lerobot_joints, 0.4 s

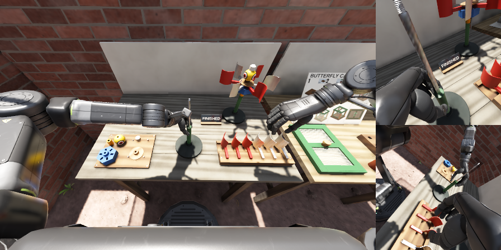R joints 69 81 -59 106 123 -85 -63, 345 -337 253, 0 0 -100, 1 100 0, 34, tips 15 22 124, 21 72 125, 4 71 125, -12 72 122, -28 74 109. L joints 88 36 -103 118 45 -51 97, 426 -3 154, -9 -39 -92, -98 19 1, 28, tips 15 -25 125, 21 -68 126, 4 -69 125, -13 -69 122, -28 -71 109. Torso joints 375. Base. Head 0 50. Camera 70 -1 613, 64 0 -77, 0 -100 0
{"right_j1.pos": 68.9, "right_j2.pos": 80.7, "right_j3.pos": -58.5, "right_j4.pos": 106.0, "right_j5.pos": 122.7, "right_j6.pos": -84.7, "right_j7.pos": -63.2, "right_grip.pos": 36, "right_thumb_x.pos": 15.1, "right_thumb_y.pos": 22.0, "right_thumb_z.pos": 124.2, "right_index_x.pos": 21.0, "right_index_y.pos": 71.5, "right_index_z.pos": 125.4, "right_middle_x.pos": 4.1, "right_middle_y.pos": 71.4, "right_middle_z.pos": 125.1, "right_ring_x.pos": -12.4, "right_ring_y.pos": 72.0, "right_ring_z.pos": 121.7, "right_little_x.pos": -27.5, "right_little_y.pos": 73.8, "right_little_z.pos": 109.2, "left_j1.pos": 88.1, "left_j2.pos": 35.7, "left_j3.pos": -102.9, "left_j4.pos": 117.8, "left_j5.pos": 45.4, "left_j6.pos": -51.2, "left_j7.pos": 96.5, "left_grip.pos": 29, "left_thumb_x.pos": 15.0, "left_thumb_y.pos": -25.2, "left_thumb_z.pos": 124.5, "left_index_x.pos": 21.4, "left_index_y.pos": -68.0, "left_index_z.pos": 125.6, "left_middle_x.pos": 3.8, "left_middle_y.pos": -68.5, "left_middle_z.pos": 124.9, "left_ring_x.pos": -12.5, "left_ring_y.pos": -68.8, "left_ring_z.pos": 121.8, "left_little_x.pos": -28.1, "left_little_y.pos": -70.9, "left_little_z.pos": 109.1, "t1.pos": 375.1, "forward.pos": 0.0, "left.pos": 0.0, "turn_left.pos": 0.0, "pan.pos": 0.0, "tilt.pos": 49.9}

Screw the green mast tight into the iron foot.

{"right_j1.pos": 68.8, "right_j2.pos": 80.8, "right_j3.pos": -58.6, "right_j4.pos": 106.0, "right_j5.pos": 122.7, "right_j6.pos": -84.6, "right_j7.pos": -63.3, "right_grip.pos": 36, "right_thumb_x.pos": 15.2, "right_thumb_y.pos": 21.6, "right_thumb_z.pos": 124.3, "right_index_x.pos": 20.9, "right_index_y.pos": 71.0, "right_index_z.pos": 125.5, "right_middle_x.pos": 4.1, "right_middle_y.pos": 71.3, "right_middle_z.pos": 125.1, "right_ring_x.pos": -12.4, "right_ring_y.pos": 72.5, "right_ring_z.pos": 121.7, "right_little_x.pos": -27.3, "right_little_y.pos": 73.6, "right_little_z.pos": 109.2, "left_j1.pos": 81.4, "left_j2.pos": 17.6, "left_j3.pos": -96.8, "left_j4.pos": 117.6, "left_j5.pos": 38.3, "left_j6.pos": -100.8, "left_j7.pos": 145.1, "left_grip.pos": 29, "left_thumb_x.pos": 14.9, "left_thumb_y.pos": -25.3, "left_thumb_z.pos": 124.5, "left_index_x.pos": 21.4, "left_index_y.pos": -68.3, "left_index_z.pos": 125.5, "left_middle_x.pos": 3.9, "left_middle_y.pos": -67.7, "left_middle_z.pos": 124.8, "left_ring_x.pos": -12.5, "left_ring_y.pos": -68.3, "left_ring_z.pos": 121.7, "left_little_x.pos": -28.0, "left_little_y.pos": -70.6, "left_little_z.pos": 109.1, "t1.pos": 376.2, "forward.pos": 0.0, "left.pos": 0.1, "turn_left.pos": 0.0, "pan.pos": 0.0, "tilt.pos": 49.9}
